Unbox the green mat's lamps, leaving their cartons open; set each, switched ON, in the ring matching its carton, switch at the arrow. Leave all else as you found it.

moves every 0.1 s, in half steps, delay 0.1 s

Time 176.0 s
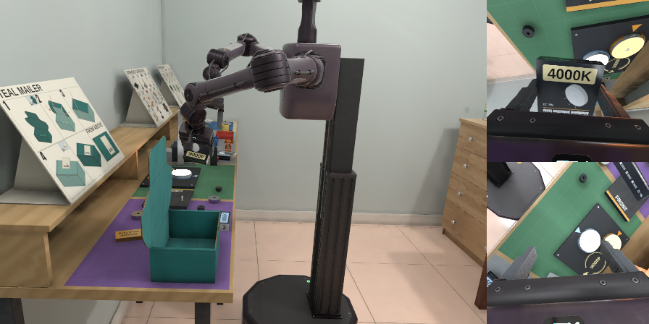C516 R465573634500593463444470423102e503488722 L459587581501573568401490512088e519510492

R494482466490442525500e492490488 L491486480515480482500
R494482466490444525500e492494488 L495490488509486489500
R496482468488444527500e493494489 L498494496504494495500
R496482468490444528500e492492488
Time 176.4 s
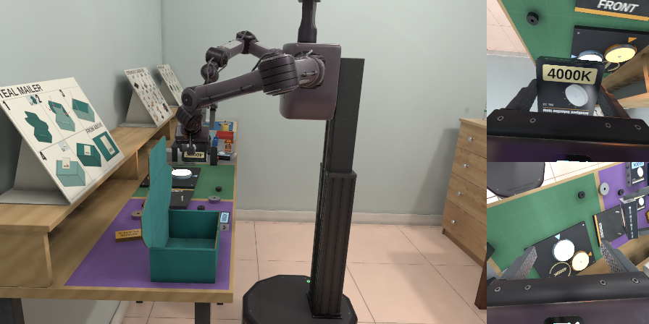C516 R464569626500590456489456411102e501485719 L457585578500567574400500500088e522511491

R494480469489446529500e492492485 L503498503500500500500
R494480466489446529500
R494482466490446531500
R496482468489448532500
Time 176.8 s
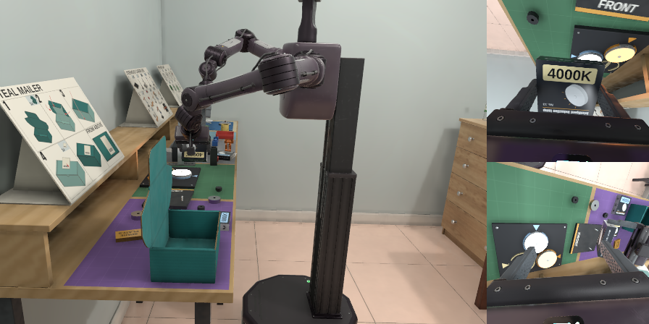C516 R462565618500586449536453420102e499483717 L457585578500567574400500500088e522511491

R496482468489448532500
R496482468489448535500
R494480466489450535500e493488481
R494480466489450535500
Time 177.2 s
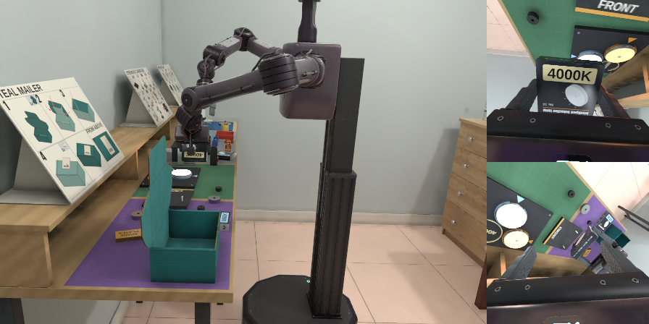C516 R460561610500582443575462446102e498481714 L457585578500567574400500500088e522511491

R496480468489450538500
R496482468489452538500
R496486468491454536500
R495492465490458534500
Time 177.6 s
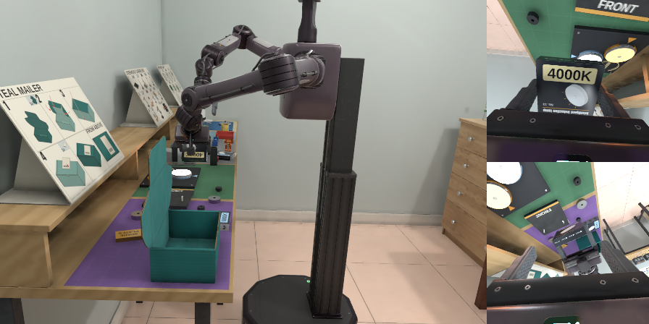C516 R458558602500577437597485481102e496480710 L458584578500567574400500500088e522511491

R498506462493468528500
R500522459495478519500
R500534459497488510500
R502540460e470518457
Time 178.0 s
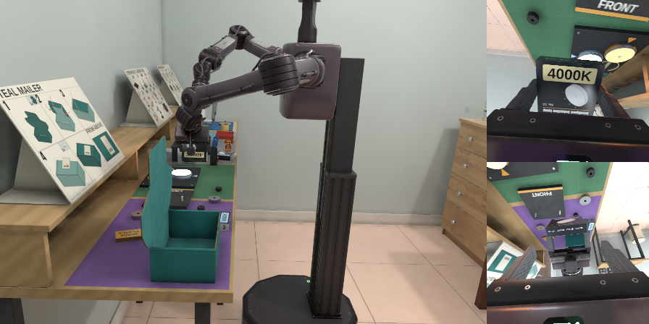C516 R458562593501575434600499500102e491482703 L457585578500567574400500500088e522511491

R502538466499500502500e475518461
R502532473e480518468
R503522484
R503510490
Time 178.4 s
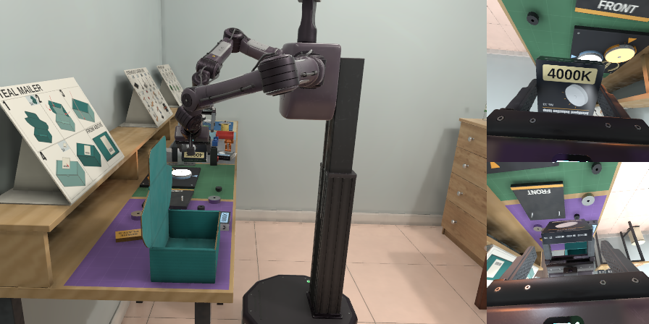C516 R458570586500575433600500500102e487485696 L457585578500567574400500500088e522511491

R503504497
hold
hold
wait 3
R502498504 L503498505
